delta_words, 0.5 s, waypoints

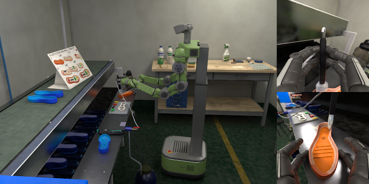R -102 838 2423, -55 35 -76, -81 0 59, 103, tips 18 -57 146, 18 62 147, -18 48 147, -18 -46 147. L -207 687 2346, -64 8 76, 75 -11 65, 9, tips 18 12 145, 18 -13 145, -18 -14 146, -18 13 146. Base. Camera 869, 0 33 94, 100 1 0

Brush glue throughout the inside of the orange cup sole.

R right 0 tipaway 0 open 1t500500500i500499500m500498500r500503500 L left 3 down 1 away 8 tipaway 1 tipright 1 close 9t500478488i500534480m500533481r500468481 B500500500
